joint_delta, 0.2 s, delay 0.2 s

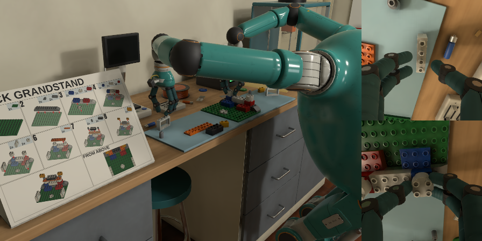R joints 132 46 -98 96 107 -73 75, 499 -26 74, 2 0 -100, 100 -1 2, 22, tips 0 -21 145, 12 18 146, -12 19 146. L joints 105 86 -74 97 -81 87 47, 528 350 80, 1 0 -100, 98 19 1, 25, tips 0 22 146, 12 -21 147, -12 -21 147. Torso joints 375. Base. Camera -319 1129 494, 65 -67 -37, -72 -70 0

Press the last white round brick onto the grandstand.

R502501502501502495501501t500498500i500501500m500501500 L472493493501484468501501t500500500i500500500m500500500 B500500500
